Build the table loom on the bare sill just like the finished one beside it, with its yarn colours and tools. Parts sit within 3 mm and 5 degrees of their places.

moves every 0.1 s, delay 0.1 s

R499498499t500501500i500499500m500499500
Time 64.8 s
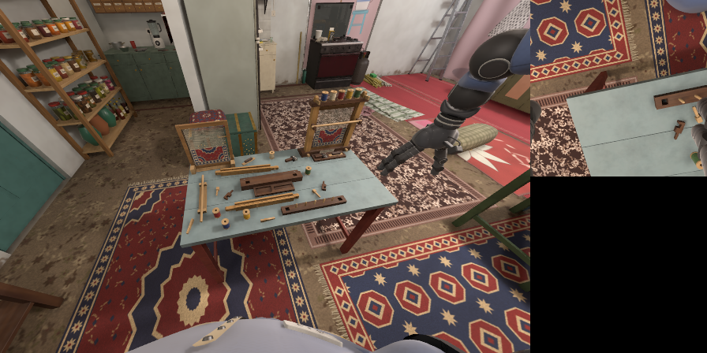C545 R627605364500600500400500505152t500408677i515590678m485590678e663469272 E503545

Rt500509500i500491500m500491500
R499497499t500512500i500488500m500488500
Rt500511499i500489499m500489499
Rt500508499i500490499m500490499
Rt500507500i500489500m500489500
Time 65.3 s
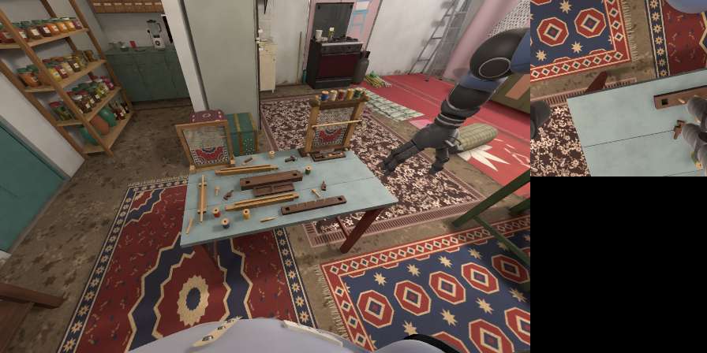C545 R627604364500600500400500505133t500421677i515577678m485577678e663469272 E503545

Rt500506500i500488500m500488500
Rt500506500i500488500m500488500
Rt500507500i500488500m500488500
R498498499t500508500i500488500m500488500
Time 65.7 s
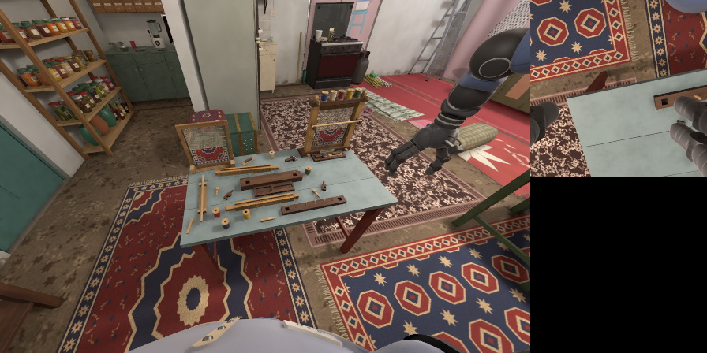C545 R627604364500600499400500505114t500428677i515564678m485564678e663469272 E503545

R498497498t500508500i500488500m500488500
R498497498t500509500i500488500m500488500
Rt500509500i500488500m500488500
Rt500510500i500488500m500488500
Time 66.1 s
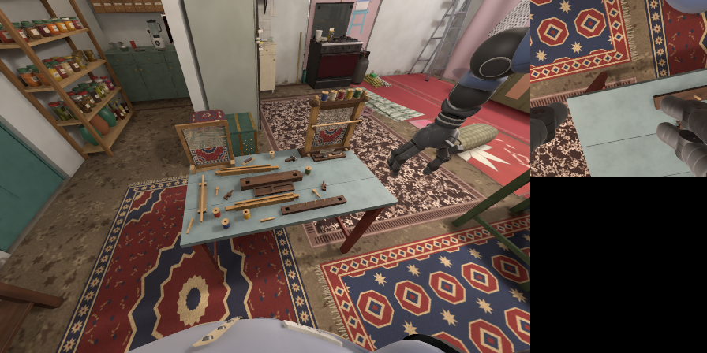C545 R626604363500600500400500505087t500439677i515548678m485548678e663469272 E503545

Rt500510500i500488500m500488500
Rt500510500i500488500m500488500
Rt500512500i500488500m500488500
Rt500512500i500495500m500495500
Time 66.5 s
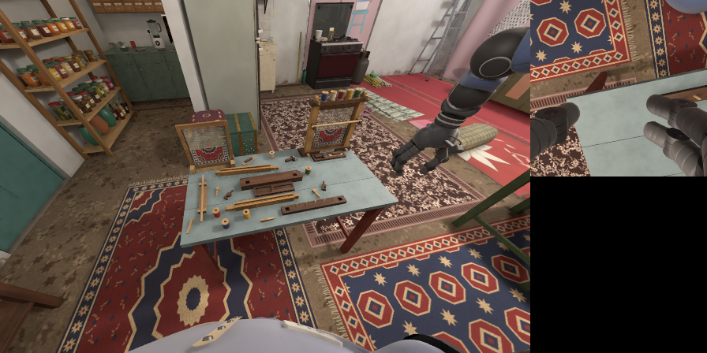C545 R626604363500600499400500505063t500450677i515536678m485536678e663469272 E503545

Rt500512500i500496500m500496500
Rt500512500i500498500m500498500
R499496499t500502499i500497499m500497499
R499492499t500511497i500490498m500490498e501496501
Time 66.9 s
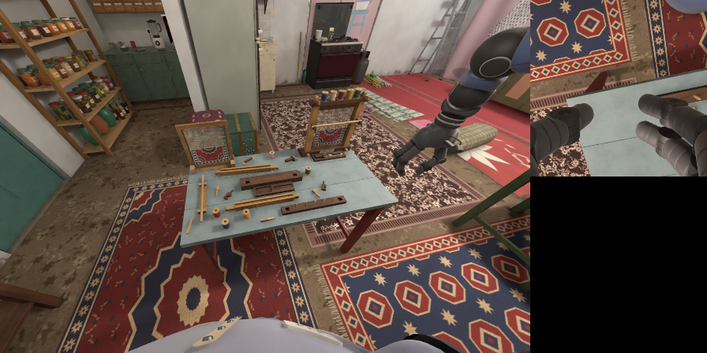C545 R626604363500600499400500505040t500466677i515528678m485528678e663469271 E503545

R498487499t500502500i500499500m500499500e501491502
R498483499t500511498i500494499m500494499e502487502
R499480499t500500501i500504501m500504501e502484502
R499477499e501481501
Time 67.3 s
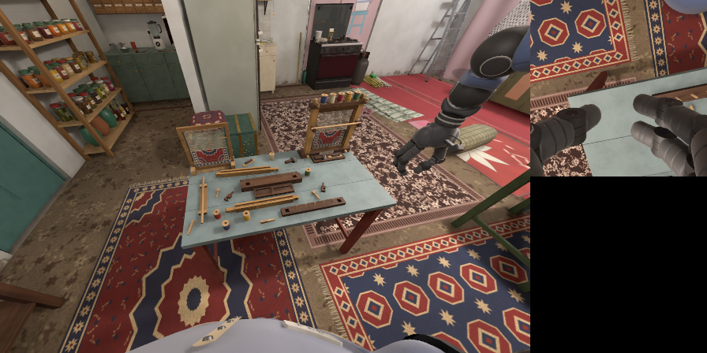C545 R626604363500600500400500505027t500473675i515523677m485523677e663467271 E503545

R499474499e500480499
R499474499e501481499
R498477499e502482501
R498477499e501481502
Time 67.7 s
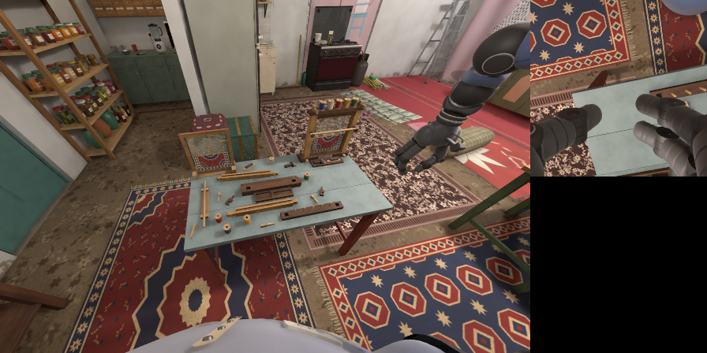C545 R627602363500600500400500505033t500471676i515527678m485527678e662468271 E503545

R499477499e501481501
R499479499e502483501
R499478499e502483501
R498479499e501483502
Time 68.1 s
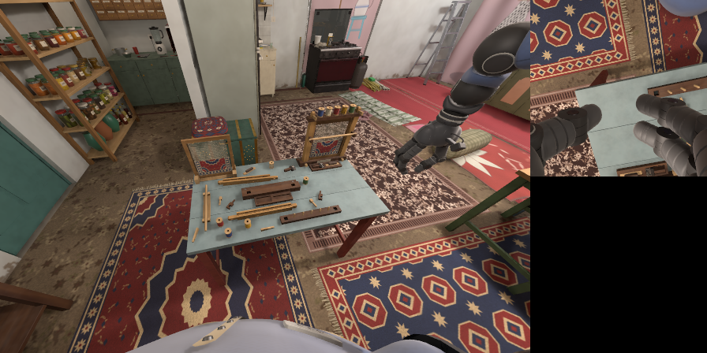C545 R626602363500600500400500505033t500471676i515527678m485527678e662467271 E503545

R498480499e501483502
R498479499e501483501
R499480499e502484501
R499479498e502484501
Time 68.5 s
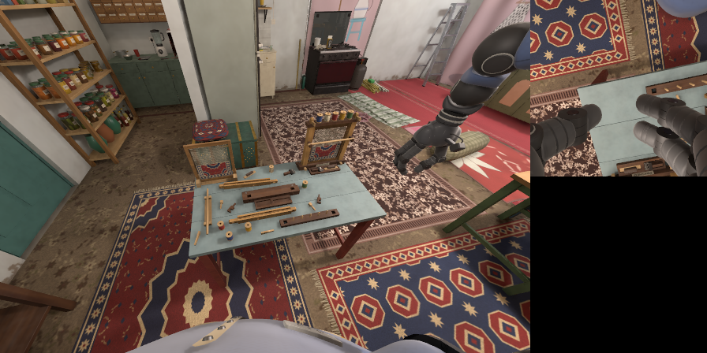C545 R626602363500600500400500505033t500471676i515527678m485527678e662468271 E503545

R499479498e502483501
R499478499e501482501
R498480499e501483502
R498479499e501483502
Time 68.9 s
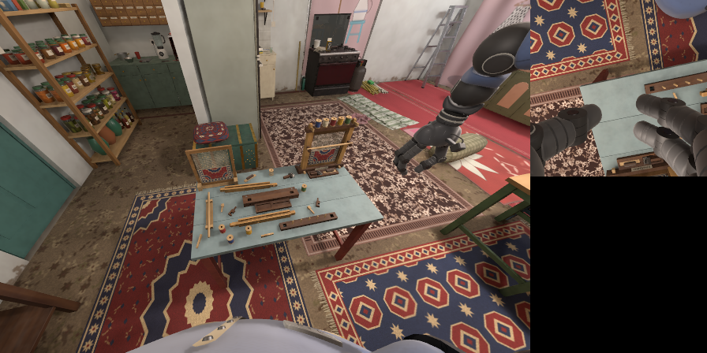C545 R626602363500600500400500505033t500471676i515527678m485527678e662468271 E503545

R499478499e502483501
R499478499e502483501
R498478499e502482501
R498479499e501483502
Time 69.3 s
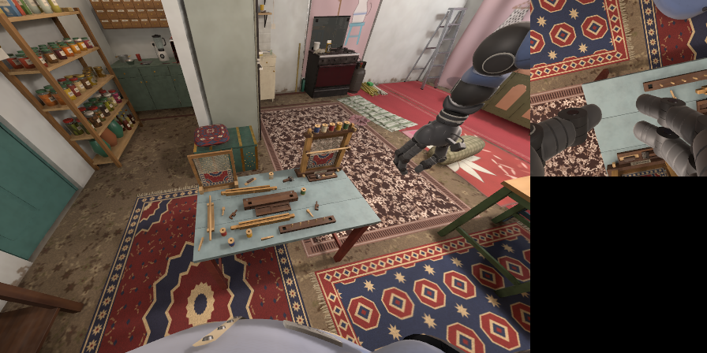C545 R626602363500600500400500505033t500471676i515527678m485527678e662467271 E503545

R499479499e501483501
R499481499e502485501
R498480499e502484501
R498481498e502484502
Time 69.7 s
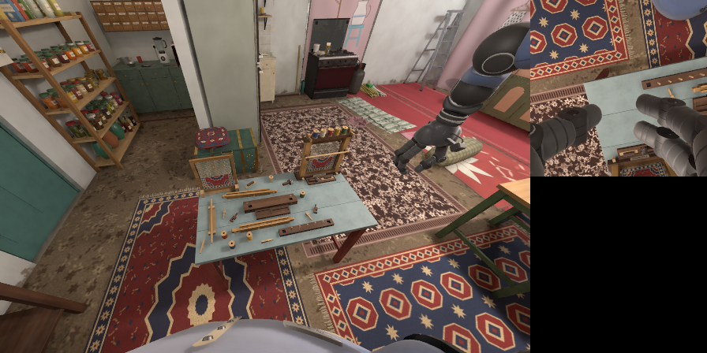C545 R626602363500600500400500505033t500471676i515527678m485527678e662467271 E503545

R499483498e502485503
R499487499e503489503
R499492499e502495503
hold
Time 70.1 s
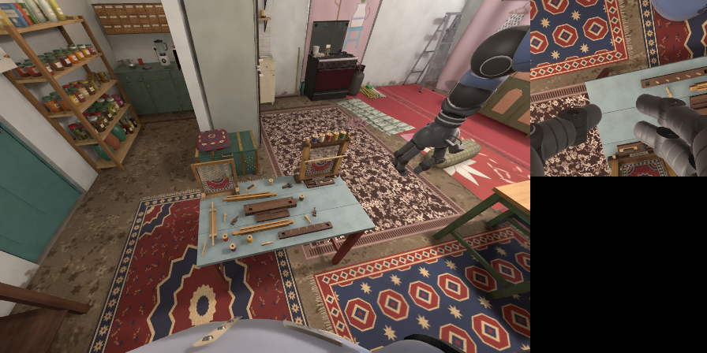C545 R626604363500600499400500505033t500471676i515527678m485527678e662469271 E503545

hold
hold
hold
B500499502
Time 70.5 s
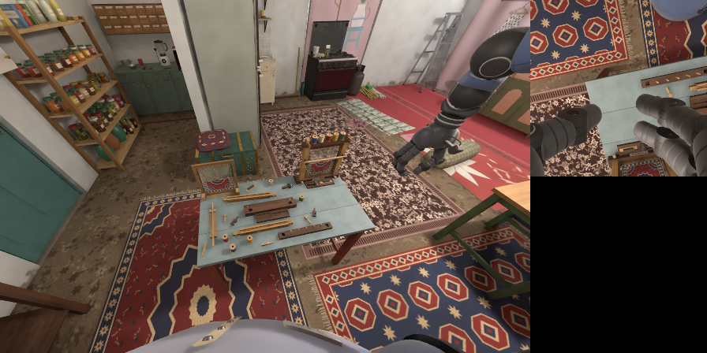C545 R626604363500600499400500505033t500471676i515527678m485527678e662469271 E503545

B501496510
B502491524
B504485538
B506479550
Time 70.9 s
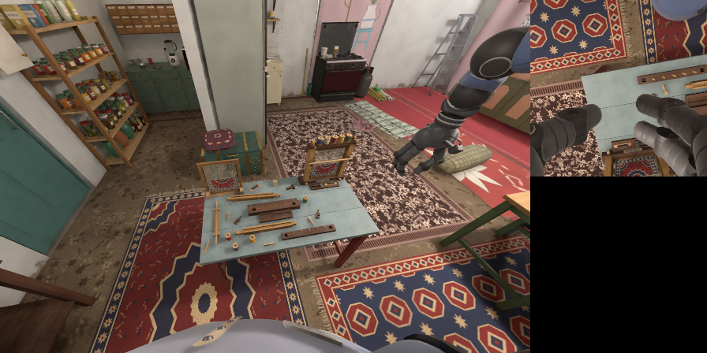C545 R627604364500600500400500505033t500471676i515527678m485527678e663469273 E503545

B507475560
B507473568
B508472571
B508473569
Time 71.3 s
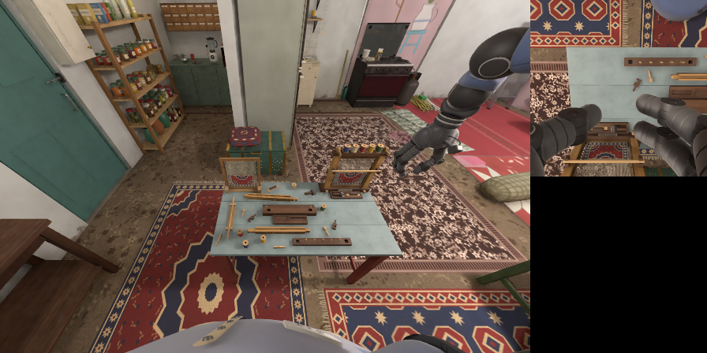C545 R626604363500600499400500505033t500471676i515527678m485527678e662469272 E503545

B508475565
B507477559
B505481548
B504486535
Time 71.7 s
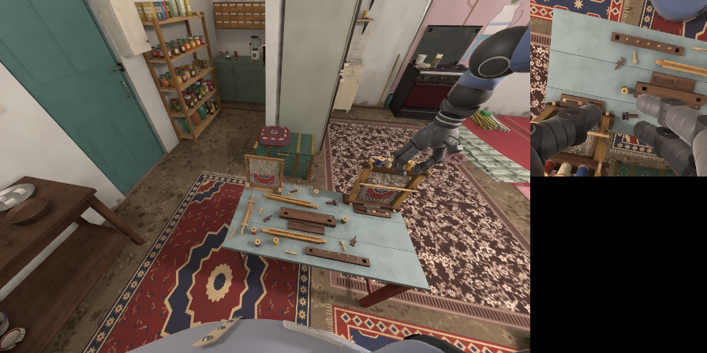C545 R626604363500600499400500505033t500471676i515527678m485527678e662468271 E503545

R498497497 B502491520
hold
hold
hold
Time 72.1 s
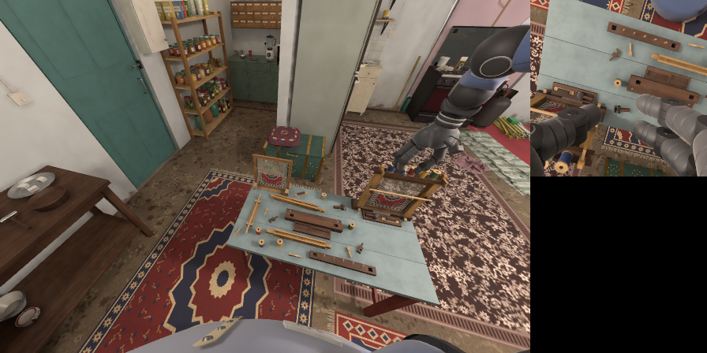C545 R626604362500600499400500505033t500471676i515527678m485527678e662469271 E503545

hold
hold
hold
hold
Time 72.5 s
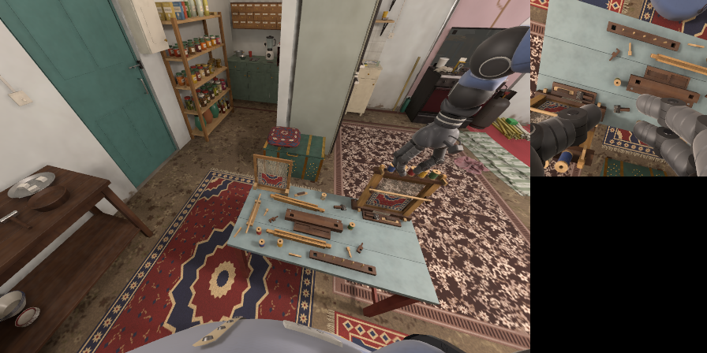C545 R626604363500600499400500505033t500471676i515527678m485527678e662469271 E503545

hold
hold
hold
E494502
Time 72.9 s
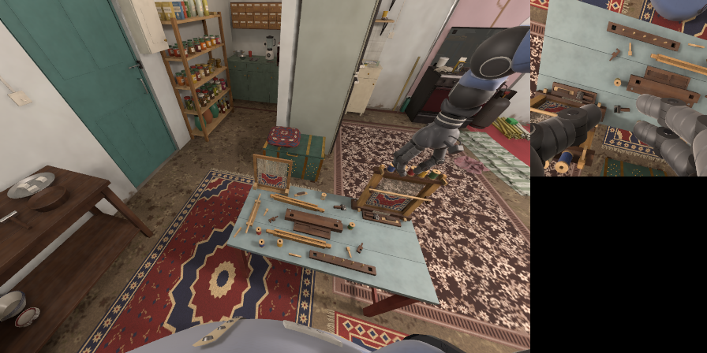C545 R626604363500600500400500505033t500471676i515527678m485527678e662469271 E503545

E473508
E443517
E417525
E409528
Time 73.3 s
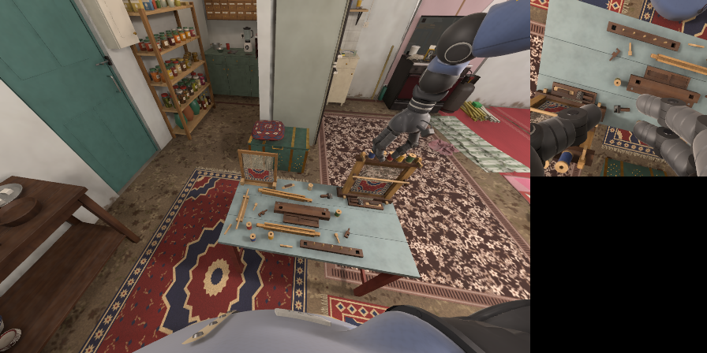C548 R605603381500600499400500490033t500471676i515527678m485527678e654468295 E495548

E423524
E452515
hold
hold
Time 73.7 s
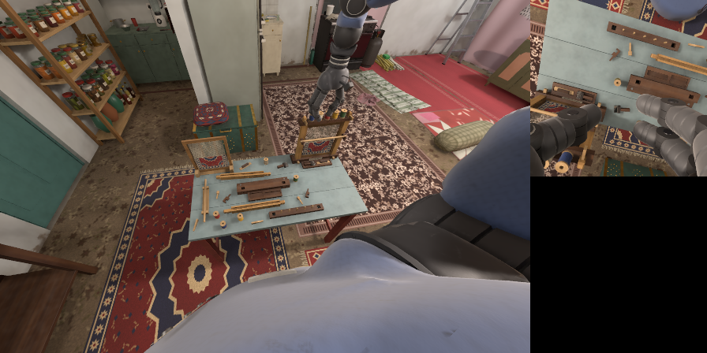C553 R552601408500600500408500460033t500471676i515527678m485527678e626466342 E477553

hold
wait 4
R500499498
R501499499
R503498499500501500500
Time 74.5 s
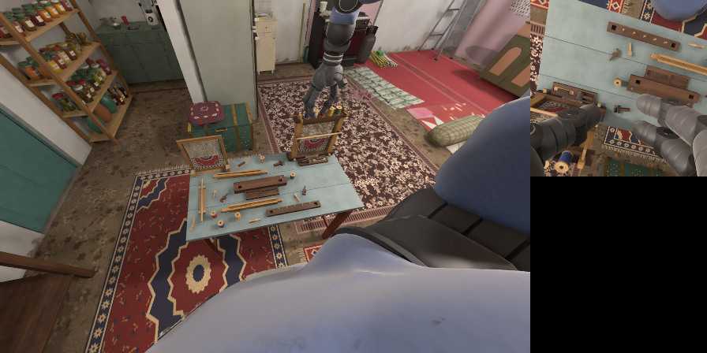C554 R551601409500600500409500459033t500471676i515527678m485527678e625466343 E477553

R505498499
R507499499501501500500
R509500499501501500500
R510500498501502501500
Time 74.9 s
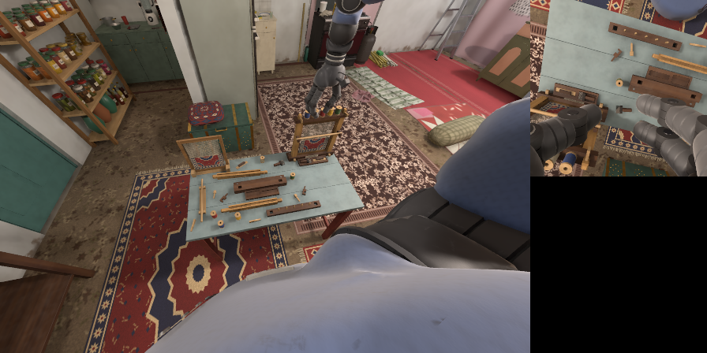C554 R554601409500600500408500461033t500471676i515527678m485527678e628467341 E477553

R512500499501502501500e509504495
R514500499500502500500
R514500499501503500500
R516502498501503501500
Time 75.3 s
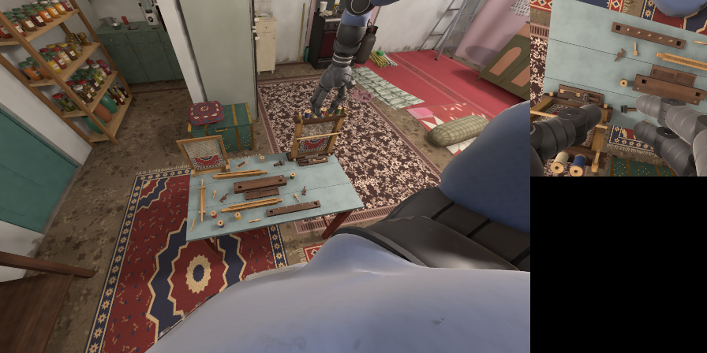C553 R559602409499600501407499463033t500471676i515527678m485527678e630467339 E477553

R518503498501503501500e514508492
R519503498501503500500
R519503498501503500500
R520505497500503501500
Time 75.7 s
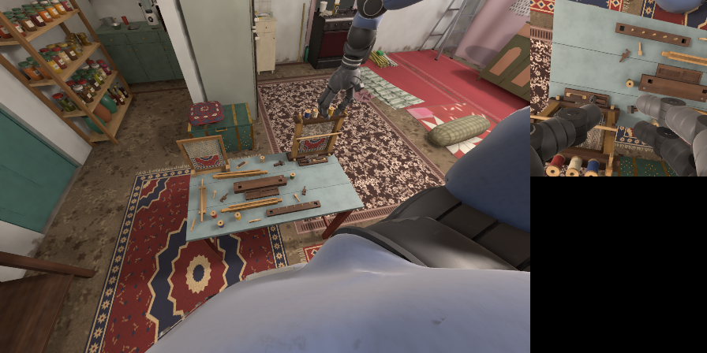C553 R567603410498600502405498468033t500471676i515527678m485527678e637470335 E477553

R521506496500504501500e517512490
R522508496501504501500e517512489
R521508495501504501500e517513490
R521510494500504501500e519515490
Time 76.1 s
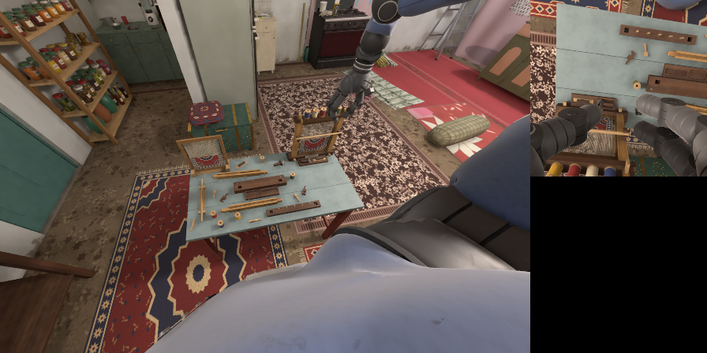C554 R576607409496600503404497473033t500471676i515527678m485527678e645475330 E477553

R521512493500503502500e518517490
R520513493500503502500e519518489
R520514492500504501500
R519516491500504501500
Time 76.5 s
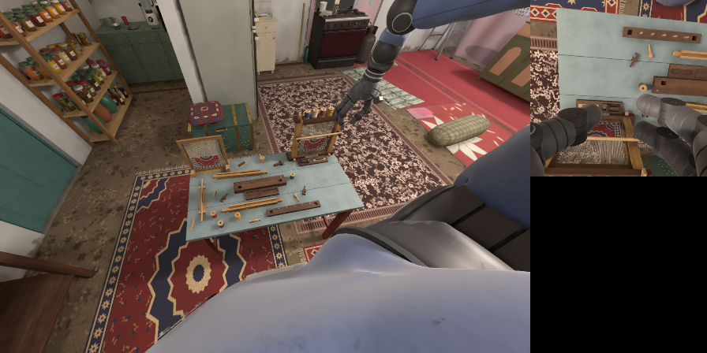C553 R587613407492600503403493479033t500471676i515527678m485527678e655483323 E477553

R517518491500503502500
R516520490499503502500e519527491
R514521489499503502500e518528491
R512523489499503502500e517528492
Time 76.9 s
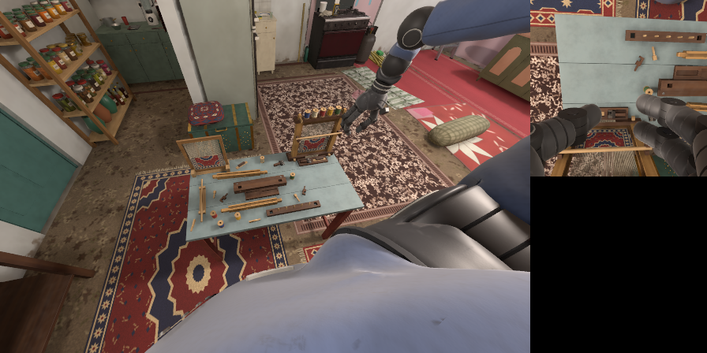C553 R593621404489599503402490483033t500471676i515527678m485527678e661491320 E477553

R509524488499502503500e515528493
R506526488499502503500e515529493
R504528487499502502500e514533495
R502528487499501502500e512533496
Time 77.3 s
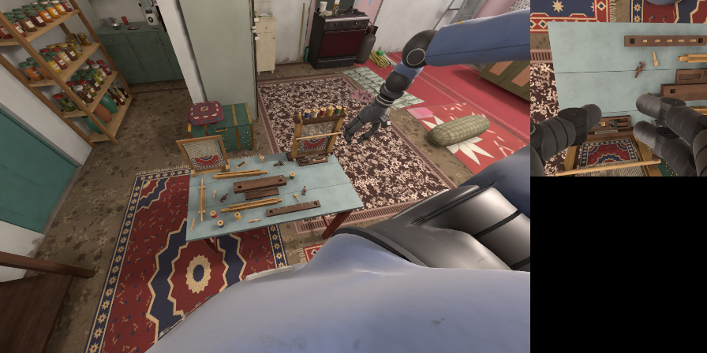C553 R598633400484599501402485487033t500471676i515527678m485527678e667502316 E477553

R499529487498501503500e511533497
R495529487498501503500e509534499
R492530487498500503500e508535500
R490531486498499503500e507535500
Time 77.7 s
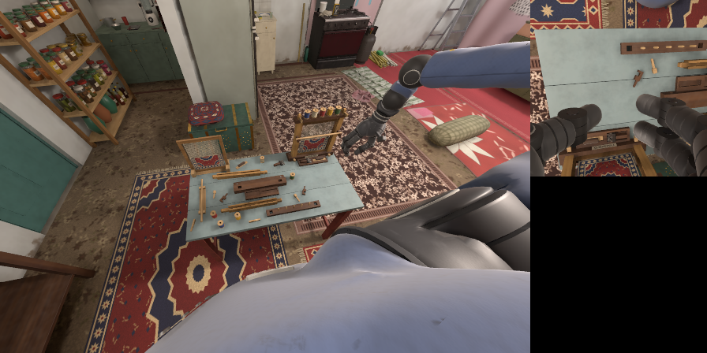C553 R597646394480598499403480489033t500471676i515527678m485527678e672516314 E477553

R487530487498499503500e506535501
R484530487498499503500e503535504
R482530488499498502500e501533506
R479530488499497502500e499533508
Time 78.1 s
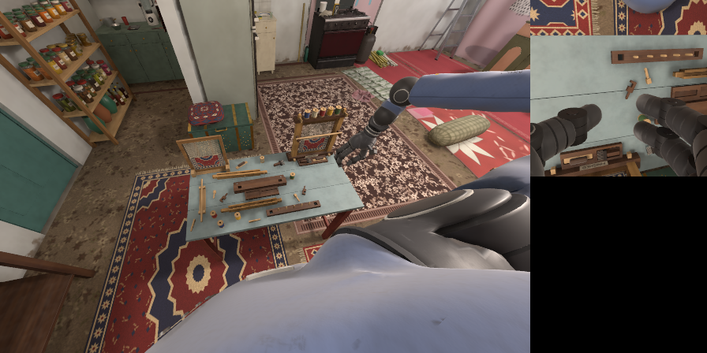C553 R591662389475597495404474488033t500471676i515527678m485527678e674535316 E477553

R478528489498497503500e498532509
R477527489498497502500
R477526490499497502500
R477525491499497502500
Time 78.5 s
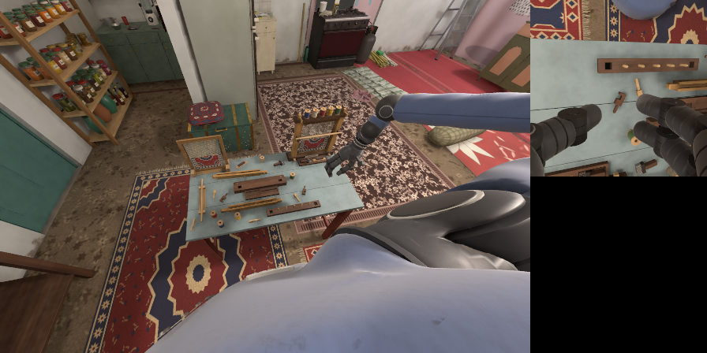C553 R583673384472596491406471485033t500471676i515527678m485527678e673545319 E477553

R478524491499497501500e493524512
R479524493500497500500e491520514
R476526494500497500500e490522515
R474529493500496500500e488525517
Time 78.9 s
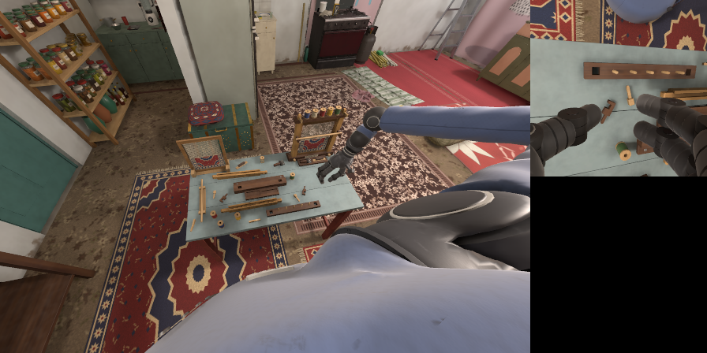C553 R573685381470595489407469481033t500471676i515527678m485527678e669559325 E477553

R478524496501496499500e489519515
R483520496501497499500e489515514
R483519496501497499500e488514515
R483517497501497499500e487513516
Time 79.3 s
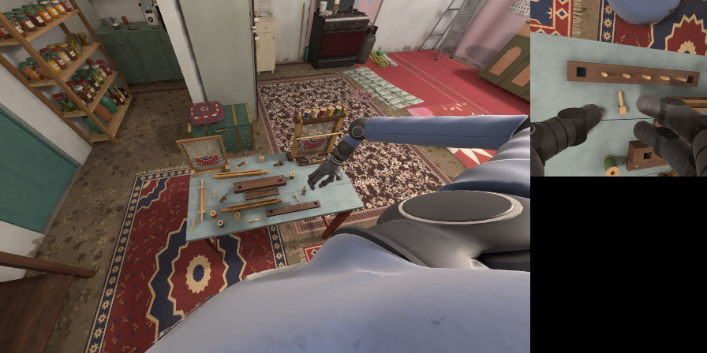C553 R564697379472595488408470476033t500471676i515527678m485527678e664566332 E477553

R484516498501497498500e487512516
R485515498501496498500e487510516
R485514499501496498500e486508517
R486513499501496498500e486508516
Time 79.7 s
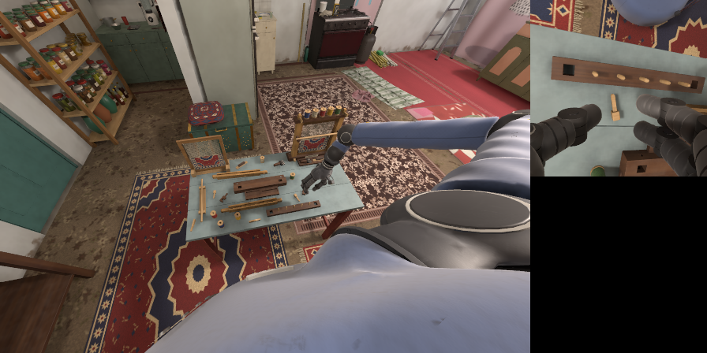C553 R558703379474596487409472471033t500471676i515527678m485527678e660570338 E477553

R486513499502496498500e487506515
R488511500502496498500e487504515
R489509501502496498500e486504515
R491509501502496497500e487504514
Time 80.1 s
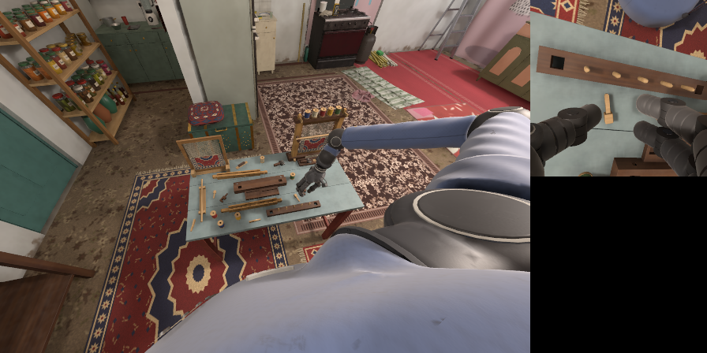C553 R552710379478597488410475465033t500471676i515527678m485527678e653572345 E477553

R491509501502496497500e486503515
R492507502502496497500e488499514
R493506503502496497500e487499514
R494506503502497497500e488501512
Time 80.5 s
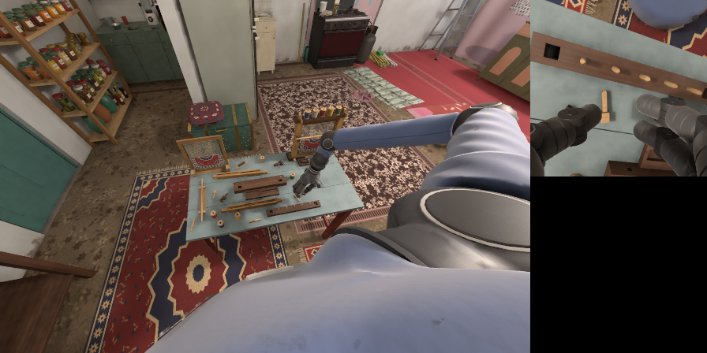C554 R549714381482598489411479459033t500471676i515527678m485527678e648573351 E477553

R494505503502497497500e488500512
R495504503502497497500e489497512
R496503503502497498500e490498510
R497503504502497498500e490497510
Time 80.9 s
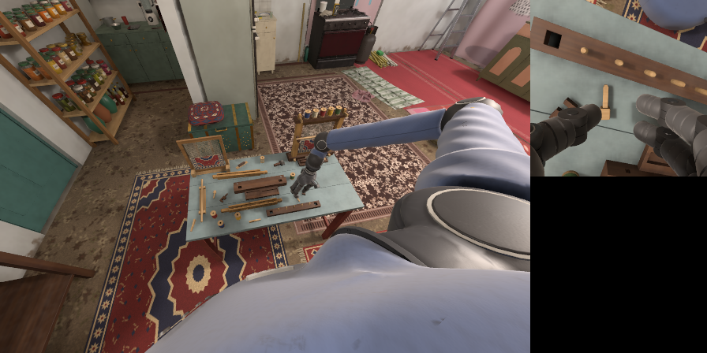C554 R547717383487599491413484454033t500471676i515527678m485527678e642573357 E477553

R498502504502497497500e490497510
R498501504502497497500e491497509
R498501504502497498500e492497508
R499501503502498498500e493496507
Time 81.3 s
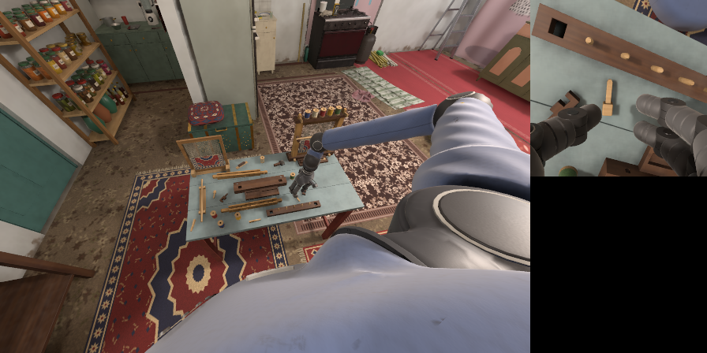C554 R546719385491599494415489449033t500471676i515527678m485527678e637571362 E477553

R500500503502498498500
R500500503502498498500
R499500502e493498506
R499499502501499499500
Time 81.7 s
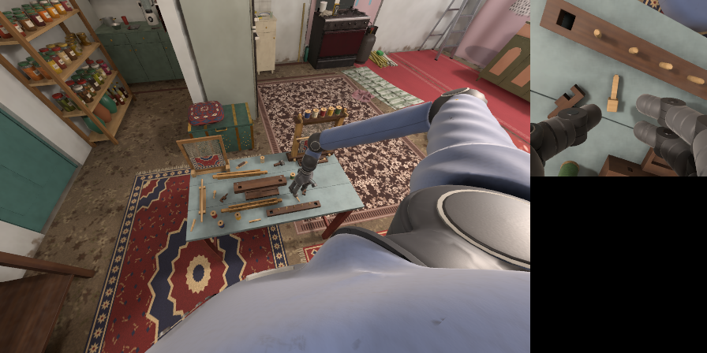C554 R546720387494600496416493446033t500471676i515527678m485527678e634569364 E477553

R499498502501499498500
R500499501
R500499500501499499500
R500499499e498498502
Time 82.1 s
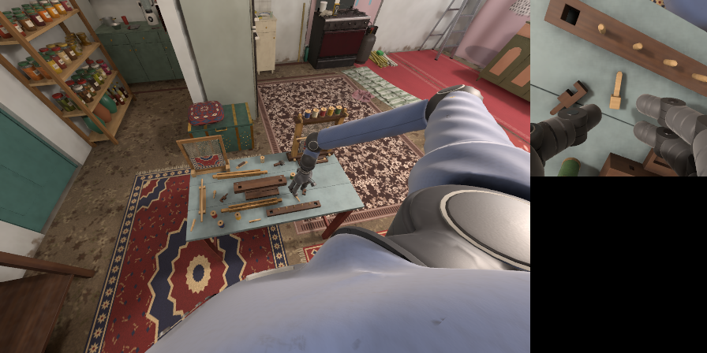C554 R546720388496600497416494445033t500471676i515527678m485527678e633569365 E477553

hold
hold
hold
R498508501t500504500i500496500m500496500
